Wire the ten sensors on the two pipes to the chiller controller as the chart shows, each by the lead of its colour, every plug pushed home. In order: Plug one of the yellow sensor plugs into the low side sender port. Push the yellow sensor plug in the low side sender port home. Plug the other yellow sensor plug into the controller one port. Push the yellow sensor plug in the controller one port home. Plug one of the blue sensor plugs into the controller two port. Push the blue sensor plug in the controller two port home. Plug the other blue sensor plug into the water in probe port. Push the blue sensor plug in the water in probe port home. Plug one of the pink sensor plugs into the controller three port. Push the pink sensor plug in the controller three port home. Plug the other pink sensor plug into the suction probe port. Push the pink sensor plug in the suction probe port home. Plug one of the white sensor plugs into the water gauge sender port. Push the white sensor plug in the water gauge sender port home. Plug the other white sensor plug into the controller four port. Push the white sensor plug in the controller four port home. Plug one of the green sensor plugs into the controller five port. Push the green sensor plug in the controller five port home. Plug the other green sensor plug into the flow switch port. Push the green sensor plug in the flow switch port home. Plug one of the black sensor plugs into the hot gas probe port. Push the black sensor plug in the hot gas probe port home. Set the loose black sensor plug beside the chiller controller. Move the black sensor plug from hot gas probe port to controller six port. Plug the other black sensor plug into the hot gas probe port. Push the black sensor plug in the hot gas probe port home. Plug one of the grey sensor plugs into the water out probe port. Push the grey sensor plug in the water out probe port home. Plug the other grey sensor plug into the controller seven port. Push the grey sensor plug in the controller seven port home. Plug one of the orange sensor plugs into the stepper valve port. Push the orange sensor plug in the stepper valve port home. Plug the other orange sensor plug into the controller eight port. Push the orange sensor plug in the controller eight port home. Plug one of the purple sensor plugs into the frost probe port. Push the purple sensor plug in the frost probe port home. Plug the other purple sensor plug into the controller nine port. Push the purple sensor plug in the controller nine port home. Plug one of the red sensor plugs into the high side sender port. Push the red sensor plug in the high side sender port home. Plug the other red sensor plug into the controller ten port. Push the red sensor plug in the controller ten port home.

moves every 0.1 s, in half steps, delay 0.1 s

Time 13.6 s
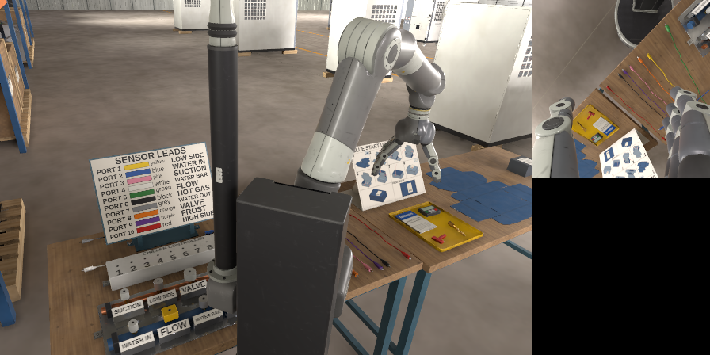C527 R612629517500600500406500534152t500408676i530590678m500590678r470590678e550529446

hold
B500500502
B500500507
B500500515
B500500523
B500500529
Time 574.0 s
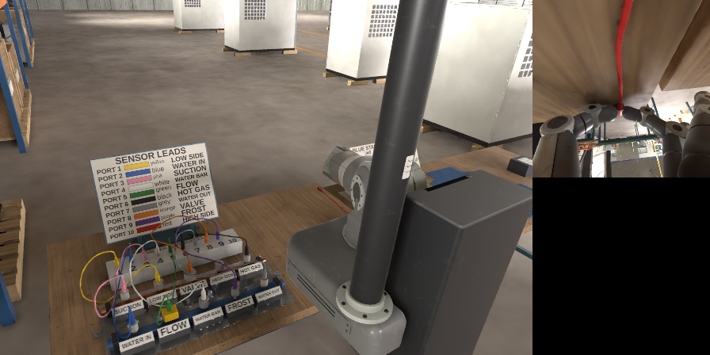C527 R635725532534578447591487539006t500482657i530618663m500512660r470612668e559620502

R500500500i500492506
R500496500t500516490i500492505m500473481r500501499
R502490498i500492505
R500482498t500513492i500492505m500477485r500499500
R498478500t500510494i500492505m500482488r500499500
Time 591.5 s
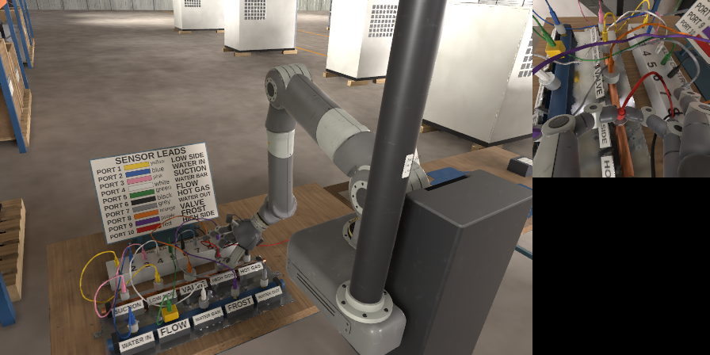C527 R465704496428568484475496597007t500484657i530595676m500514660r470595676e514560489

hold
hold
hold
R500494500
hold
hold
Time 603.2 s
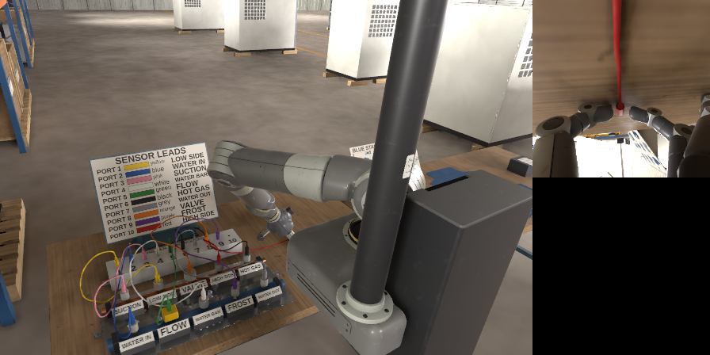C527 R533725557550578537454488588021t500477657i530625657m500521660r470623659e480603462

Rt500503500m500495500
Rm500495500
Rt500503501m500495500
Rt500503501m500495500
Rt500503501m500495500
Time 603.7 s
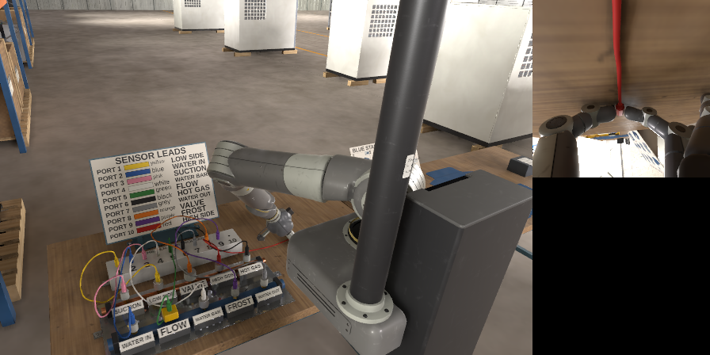C527 R533725557550578537454487588010t500480657i530625657m500514660r470623659e480603462

Rt500499501m500499500
Rt500504497i500497503m500491494r500500499
Rt500511494i500494505m500482488r500497503
Rt500515491i500493506m500476483r500493505
Ri500492506r500492506
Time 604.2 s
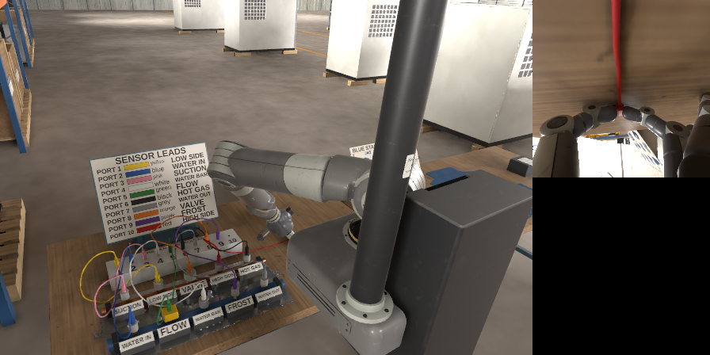C527 R533725557550578537454487588007t500482657i530622659m500512660r470620661e480603462

Rt500517491i500492506m500474483r500492506
R500500500i500492506r500492505
R500498500i500492506m500474482r500492505
R500494500t500516490i500492505r500493504
R502488498i500492505r500492505
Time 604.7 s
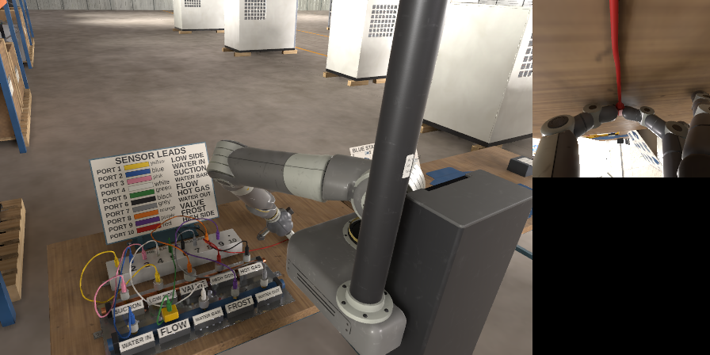C527 R533724558550578538454486588006t500482658i530615665m500512661r470607670e480602462

R502482498i500492505r500493504
R500476500t500515490i500492505m500476483r500494503
R500470500t500512492i500492505m500480487r500495502
R500468500t500508495i500492505m500486491r500495502
R500476500i500491504m500487492r500495502
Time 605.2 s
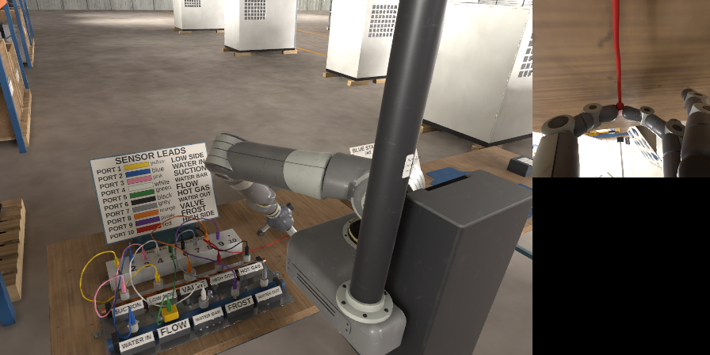C527 R533719557550578538454487588006t500482658i530603672m500512661r470598675e479597462

R500484502
hold
R500498500
hold
hold
R498488498r500501499
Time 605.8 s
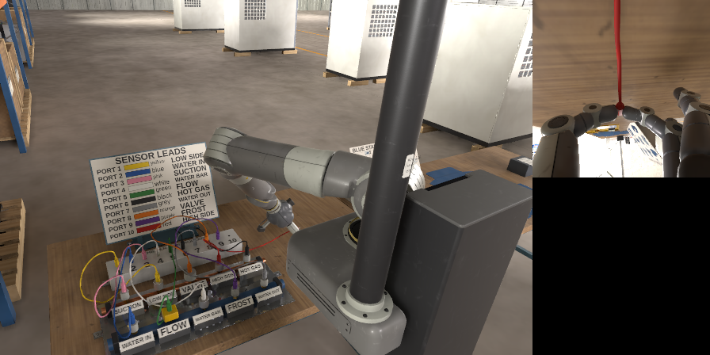C527 R533715557550578537454487588006t500482658i530594676m500512661r470594677e479594462

R494474499498500502500
R487452498495500509500
R483432495492500514500m500486491
R479416495489500518500t500510494m500483489e527386518
R477406494485502521500t500512492m500479486
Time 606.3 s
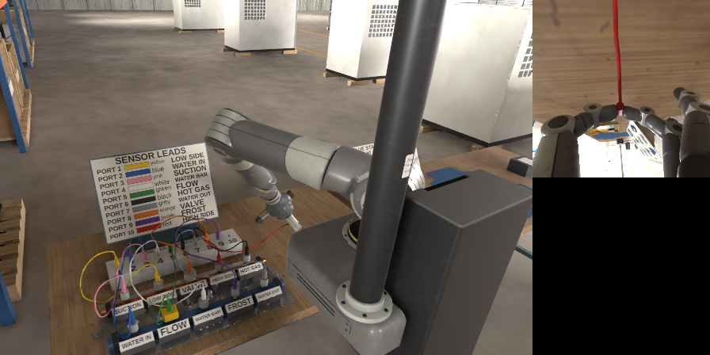C527 R530705557545582535455487588006t500482658i530594676m500512661r470594676e480580463

R472402493484502523500t500514491m500477484
R473400495484502525500t500516490m500475482
R470400493482502527500m500474481
R466402490482502527500t500516489
R459406487484504527500
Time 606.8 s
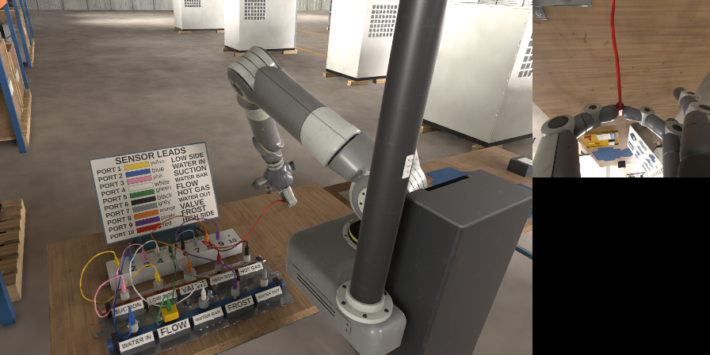C527 R522678554525594523458489590006t500482658i530594676m500512661r470594676e496546467

R453410484484504527500e555430491
R444416479482502527500e549442490
R437424476482502527500e545450490
R431434473485502529500e539460489
R426442470485502529500
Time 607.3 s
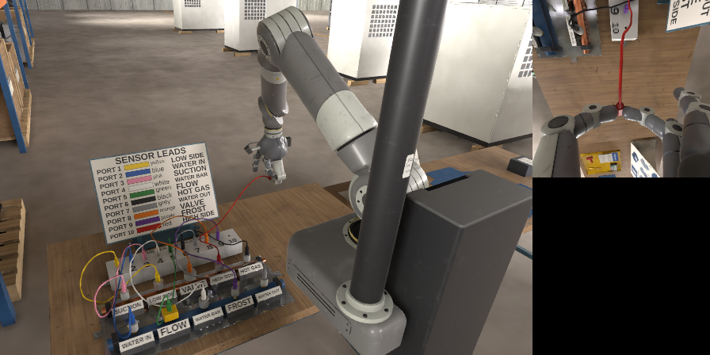C527 R507655549501600509462492592006t500482658i530594676m500512661r470594676e510526463

R419450465485504529500
R415460464485504529500
R412474462485502529500
R413488464485502529500
R420514469485504529500
